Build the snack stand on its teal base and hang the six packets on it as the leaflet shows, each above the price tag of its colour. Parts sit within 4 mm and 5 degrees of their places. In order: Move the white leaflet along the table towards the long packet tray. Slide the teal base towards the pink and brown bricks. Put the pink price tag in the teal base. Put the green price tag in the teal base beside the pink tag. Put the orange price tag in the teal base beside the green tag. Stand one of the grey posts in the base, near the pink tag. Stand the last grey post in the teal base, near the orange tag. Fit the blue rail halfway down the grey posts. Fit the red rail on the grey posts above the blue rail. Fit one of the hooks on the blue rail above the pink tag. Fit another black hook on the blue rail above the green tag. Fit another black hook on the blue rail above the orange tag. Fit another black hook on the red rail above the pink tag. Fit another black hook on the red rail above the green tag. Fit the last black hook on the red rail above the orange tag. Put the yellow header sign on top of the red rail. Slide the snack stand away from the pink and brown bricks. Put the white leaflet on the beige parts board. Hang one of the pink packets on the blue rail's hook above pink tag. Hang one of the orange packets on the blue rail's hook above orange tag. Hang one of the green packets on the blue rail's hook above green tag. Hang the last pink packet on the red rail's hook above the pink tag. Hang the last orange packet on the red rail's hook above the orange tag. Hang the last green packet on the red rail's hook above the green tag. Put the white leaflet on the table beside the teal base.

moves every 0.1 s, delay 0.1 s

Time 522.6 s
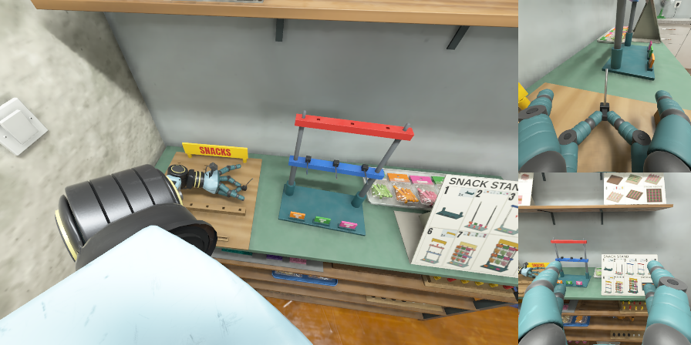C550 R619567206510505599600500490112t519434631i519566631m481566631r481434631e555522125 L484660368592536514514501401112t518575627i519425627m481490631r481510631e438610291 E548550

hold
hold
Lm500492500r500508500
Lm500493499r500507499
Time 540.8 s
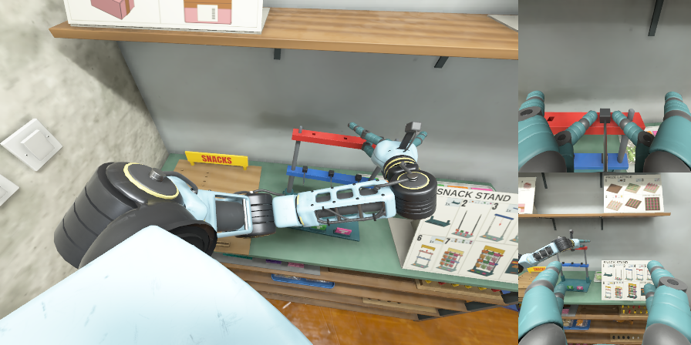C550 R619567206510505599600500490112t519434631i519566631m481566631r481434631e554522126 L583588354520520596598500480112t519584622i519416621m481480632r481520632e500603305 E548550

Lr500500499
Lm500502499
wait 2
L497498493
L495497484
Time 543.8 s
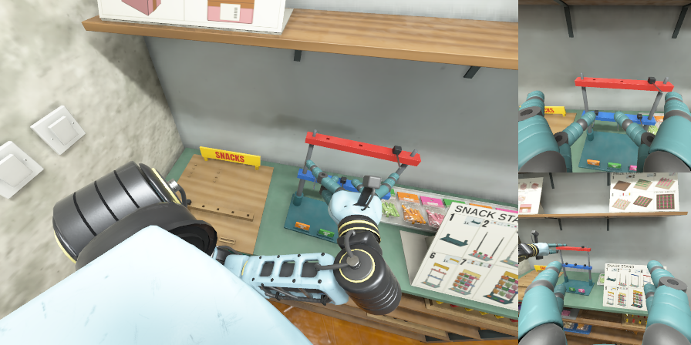C550 R619567206510505599600500490112t519434631i519566631m481566631r481434631e552522125 L550585319520520596598500479112t519584622i519416621m481479631r481521631e478618280 E548550

B522479569
B524478573
B524477575
B524478576
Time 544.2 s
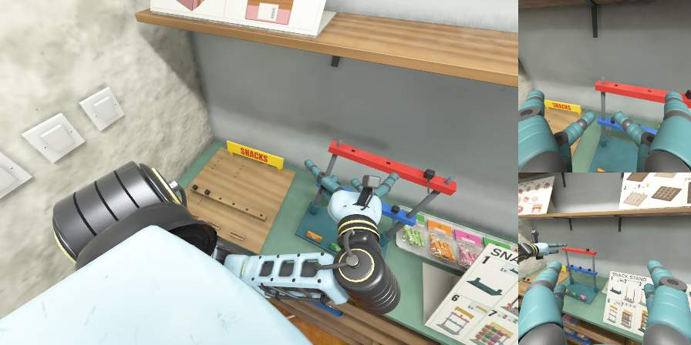C550 R619567206510505599600500490112t519434631i519566631m481566631r481434631e550522125 L550585319520520596598500480112t519584622i519416621m481479631r481521631e477618280 E548550

B524478574
B523479570
B521481564
B518483557
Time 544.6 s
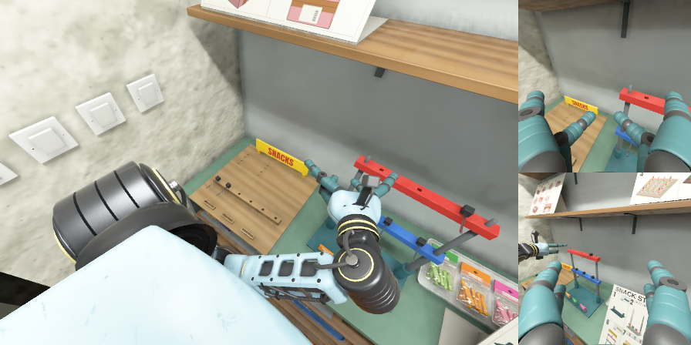C550 R619567206510505599600500490112t519434631i519566631m481566631r481434631e550522125 L550586319520520596598500480112t519584622i519416621m481479631r481521631e476618280 E548550

B515485548
B512488537
B508492526
B504496514
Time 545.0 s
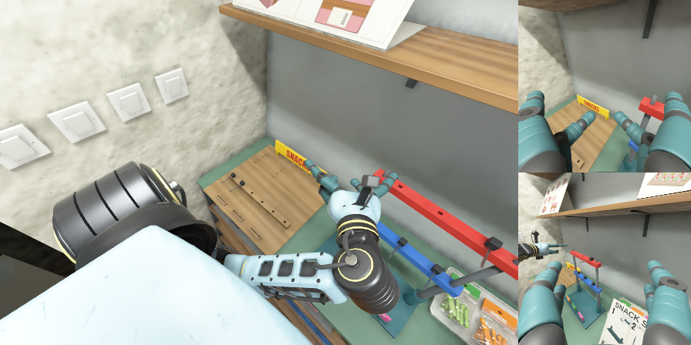C550 R619567206510505599600500490112t519434631i519566631m481566631r481434631e552522125 L550586319520520596598500480112t519584622i519416621m481479631r481521631e476618280 E548550

hold
hold
hold
hold
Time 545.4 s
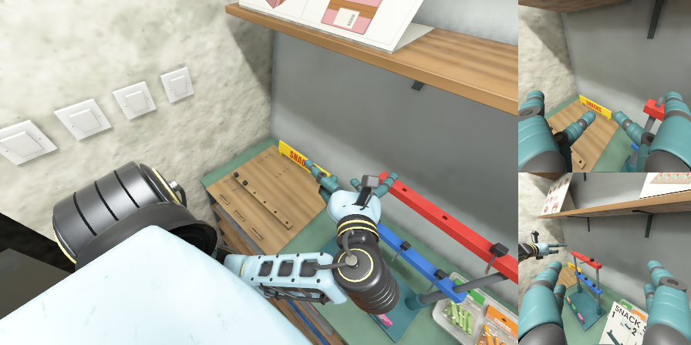C550 R619567206510505599600499490112t519434631i519566631m481566631r481434631e555522126 L550586319520520596598500480112t519584622i519416621m481479631r481521631e477618279 E548550

hold
hold
hold
hold
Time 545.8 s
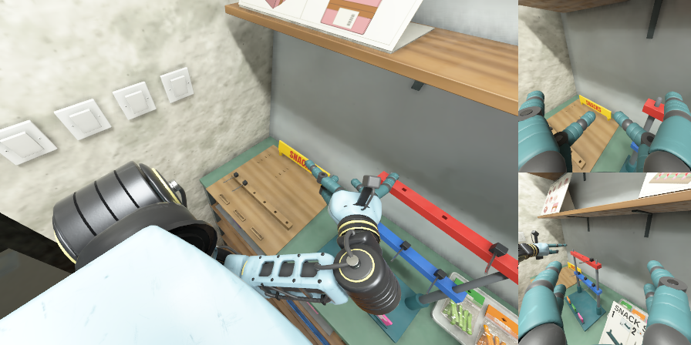C550 R619567206510505599600500490112t519434631i519566631m481566631r481434631e554522126 L550586319520520596598500480112t519584622i519416621m481479631r481521631e477618279 E548550

hold
R498504500e500505500 L499504500e501504500
R499511500e500512500 L499512500e501512500
R499520500e501520500 L499521500e500520500
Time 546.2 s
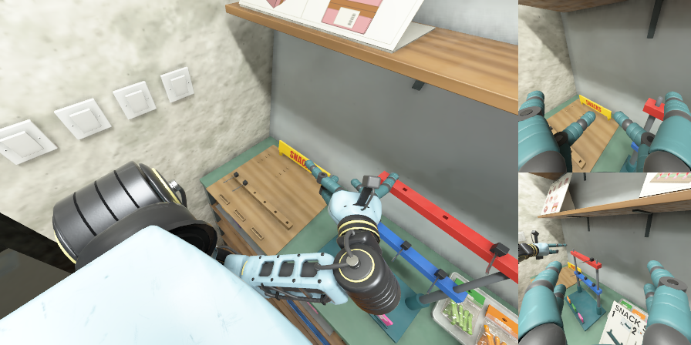C550 R619567206510505599600500490112t519434631i519566631m481566631r481434631e555522126 L550586319520520596598500480112t519584622i519416621m481479631r481521631e477617279 E548550

R499527501e503525500 L499528501e498524500
R499530501e503527499 L499529501e497525499
R499527501e502526500 L498527501e499525499
R498525500e501526500 L498526500e500525500
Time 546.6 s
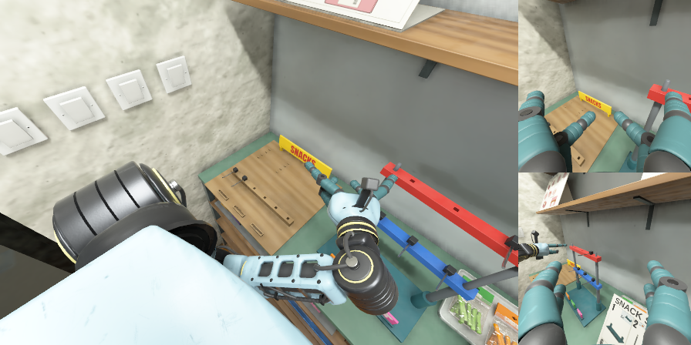C550 R619569206510505599600500490112t519434631i519566631m481566631r481434631e555522126 L550587319520520596598500480112t519584622i519416621m481479631r481521631e476617279 E548550

R498523500e500525500 L498524500e501525500
R498523500e500525500 L499524500e501525500
R498522501e499524500 L499522500e503525499
R499517501e497521501 L499517500e505523500
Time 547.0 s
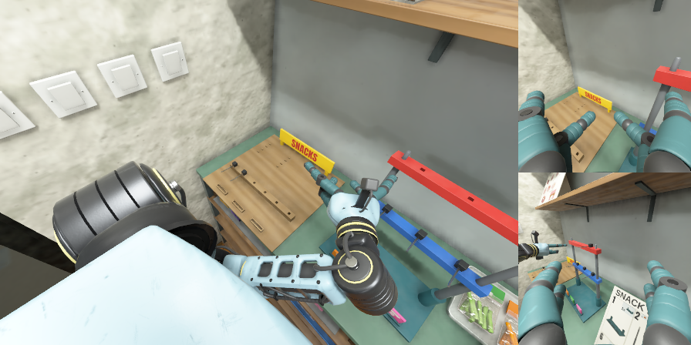C550 R619569206510505599600500490112t519434631i519566631m481566631r481434631e555522126 L550587319520520596598500480112t519584622i519416621m481479631r481521631e476617279 E548550

hold
hold
hold
R498500500
hold
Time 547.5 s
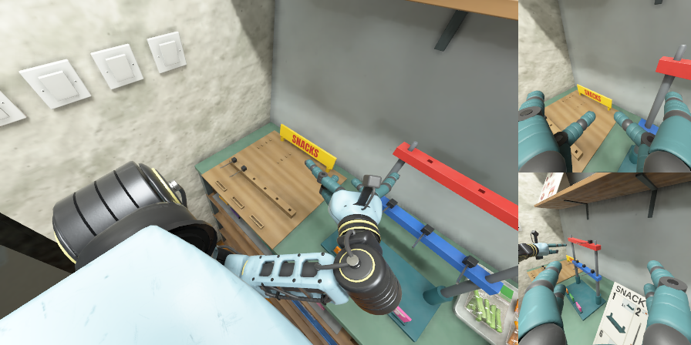C550 R619567206510505599600500490112t519434631i519566631m481566631r481434631e555522126 L550585319520520596598500480112t519584622i519416621m481479631r481521631e477618279 E548550

hold
E496499
E478498
E448497
E416496
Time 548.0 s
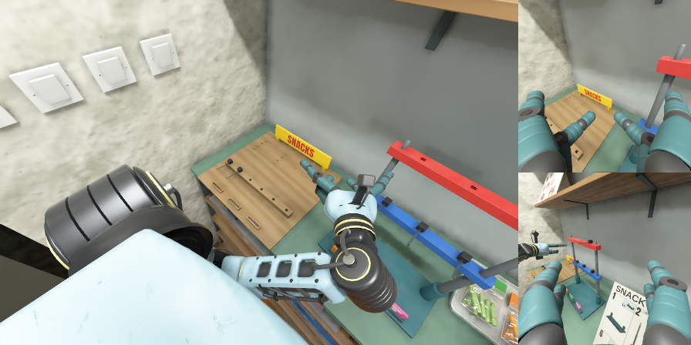C550 R620567211505505600600500495112t519434631i519566631m481566631r481434631e560522128 L546586321515520597599500484112t519584622i519416621m481479631r481521631e475618278 E545550

E393495
E388494
E402495
E433496
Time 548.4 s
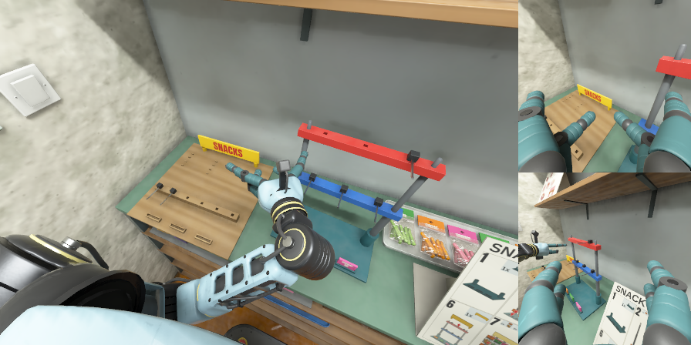C549 R616568262462505592592500538112t519434631i519566631m481566631r481434631e597523161 L502586330472520594596500528112t519584622i519416621m481479631r481521631e456618260 E520549

hold
hold
hold
hold
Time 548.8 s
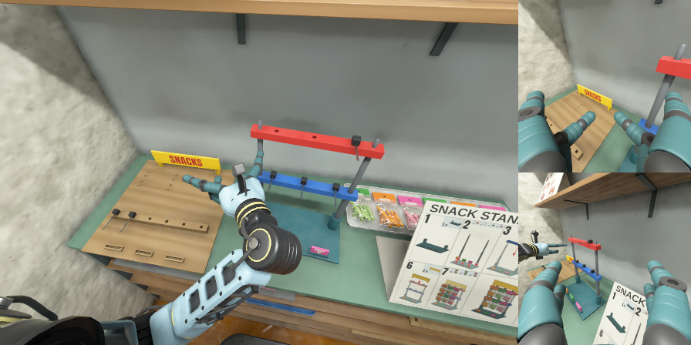C548 R609568281447505584584500553112t519434631i519566631m481566631r481434631e607523178 L484586328457520588590500544112t519584622i519416621m481479631r481521631e451618252 E510548

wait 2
L494508500495504501500
L489517501490508502500
L483529502483514503500
L479537502478518504500
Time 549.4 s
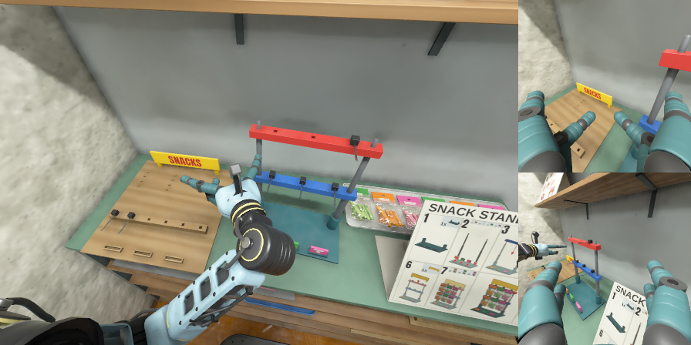C548 R609568281446505584584500554112t519434631i519566631m481566631r481434631e607523178 L483589328460524588591504540112t519584622i519416621m481479631r481521631e448619250 E510548

L477543502475521505500e461498482
L476544502474522505500e460495486
L475545503474523505500e460493489
L472546503474523504500e460490491
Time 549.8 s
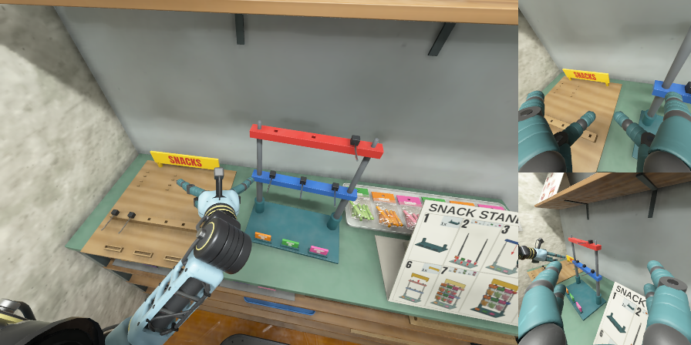C548 R609568281446505584584500554112t519434631i519566631m481566631r481434631e607523179 L476604329479548585597517514112t519584622i519416621m481479631r481521631e435618243 E510548

L466549501475524501500
L457552499477524496500
L448550496482523490500
L440546493489520484500
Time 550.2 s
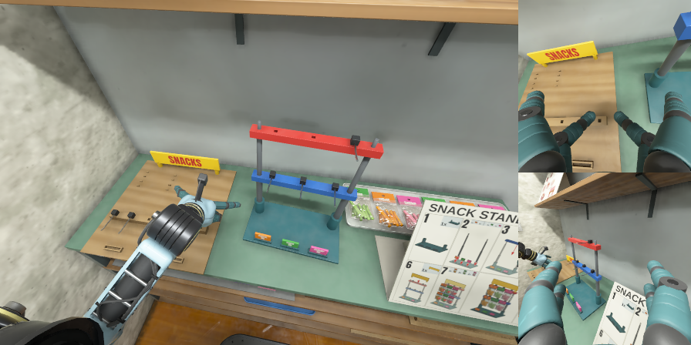C548 R609568281446505584584500554112t519434631i519566631m481566631r481434631e607523178 L464623330502572569596519478112t519584622i519416621m481479631r481521631e418613237 E510548

L434537493497513482500
L429528493504506483500
L425518495510499487500
L423511497514494490500
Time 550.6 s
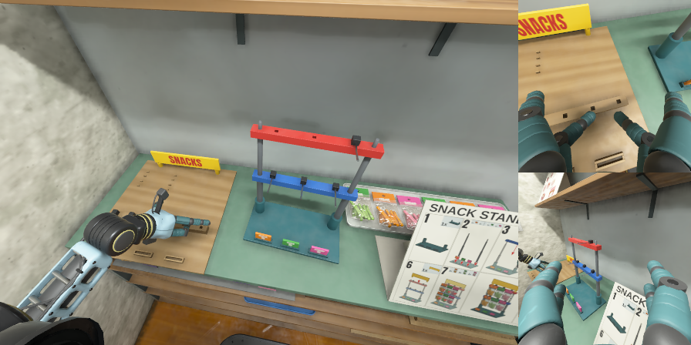C548 R609568281446505584584500554112t519434631i519566631m481566631r481434631e608523179 L443638327530574560591498458112t519584622i519416621m481479631r481521631e401598222 E510548

L423505499518488494500
L422502500520484497500e515497472
L425502501521482498500e529516478
L432505503520483499500e538530489
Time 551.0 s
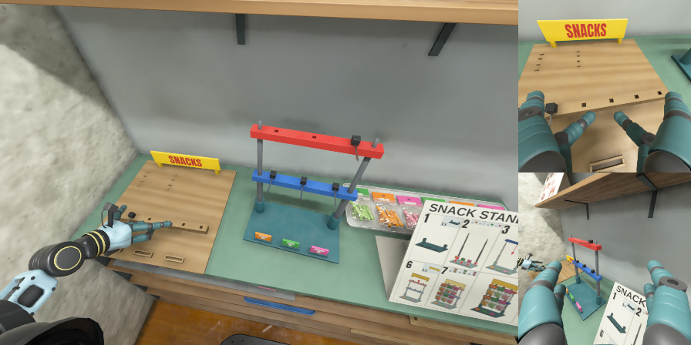C548 R609568281446505584584500554112t519434631i519566631m481566631r481434631e608523179 L415640327528557577595496468112t519584622i519416621m481479631r481521631e399589211 E510548

L454513508515488499500
L477519513508493499500
L494516513
L501509508501499500500
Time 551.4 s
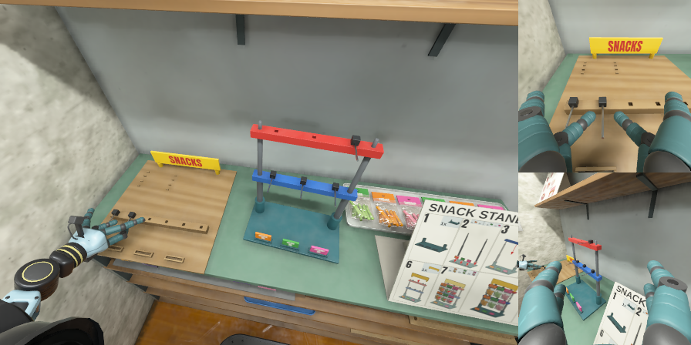C548 R609568281446505584584500554112t519434631i519566631m481566631r481434631e608523179 L395643329516541590598500483112t519584622i519416621m481479631r481521631e410599211 E510548

L502502502
hold
hold
hold
